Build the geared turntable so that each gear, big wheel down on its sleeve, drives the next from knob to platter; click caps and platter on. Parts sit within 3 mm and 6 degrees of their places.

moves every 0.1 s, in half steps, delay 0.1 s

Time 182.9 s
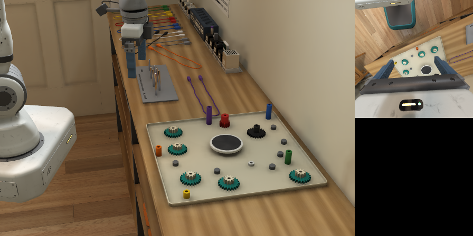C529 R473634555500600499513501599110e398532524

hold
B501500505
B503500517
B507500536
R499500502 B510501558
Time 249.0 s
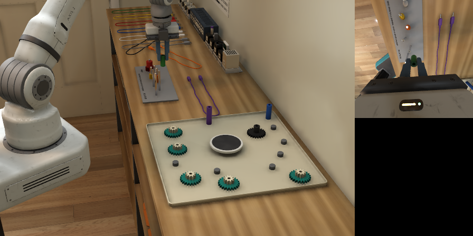C529 R484674664500600499598500518017e445566595

R458528549
R478526527
R492516510
R497506501
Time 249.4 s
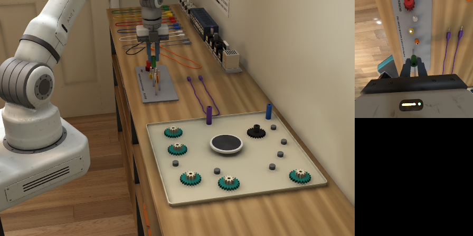C529 R476680674500600499598500518017e442572603

hold
hold
hold
hold
hold
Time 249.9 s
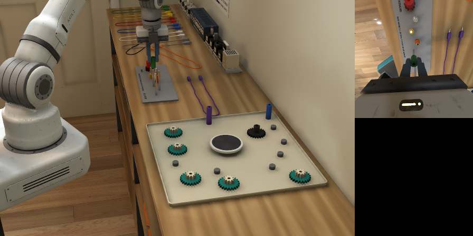C529 R476680674500600500598500518017e442572603

R498502499
R498506499
R498508499
R498508499
R500508500
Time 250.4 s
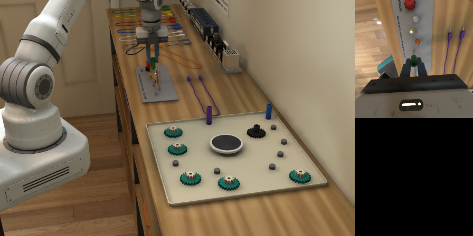C529 R476681674500600500598500518017e442573603

R500508500
R500508500
R500510500
hold
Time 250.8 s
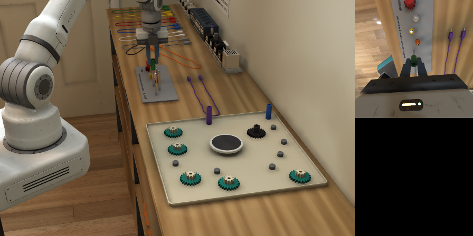C529 R476682673500600500598500518017e442573604

hold
hold
hold
hold
R500514500
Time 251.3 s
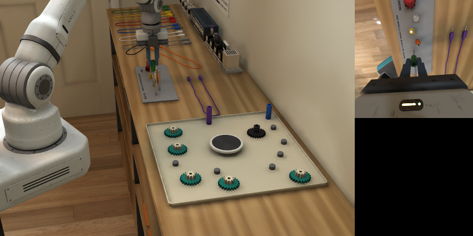C529 R476683673500600500598500518017e442574604

R500532500
R500552500
R500558500
R500554500
